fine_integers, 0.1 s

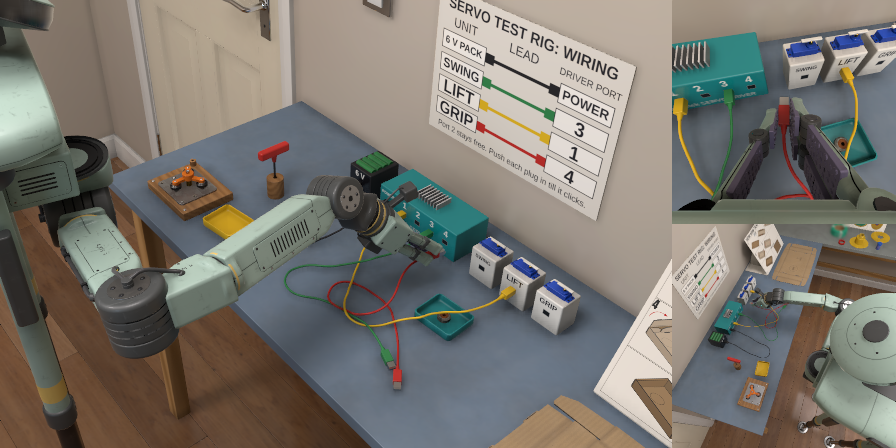R 764 -250 91, 72 -1 -69, 0 -100 1, 13. Base. Camera 137 -1165 1013, 35 70 -62, 90 -44 0
76438,-25010,9101,28809,-32,12360,1284,0,0,0

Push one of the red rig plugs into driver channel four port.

77658,-21600,6101,29455,2885,12713,0,10,0,1
